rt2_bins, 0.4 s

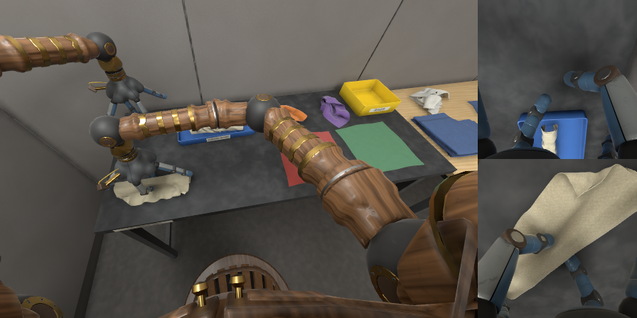R 502 262 25, 1 0 -100, 100 1 1, 29, tips 0 -20 178, 146 0 157, 0 28 180, -150 0 154. L 805 311 105, 0 0 -100, 72 69 0, 36, tips 0 28 179, 146 0 158, 0 -28 179, -144 0 159. Base. Head -10 54. Camera 110 -9 655, 57 -10 -81, -17 -99 0

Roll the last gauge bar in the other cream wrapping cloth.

0 128 128 128 128 128 128 237 128 134 127 128 128 128 128 126 128 128 128 128 128 128 128 128 128 128 208 128 128 128 128 128 128 128 128 128 128 128 128 128 128 128 128 128
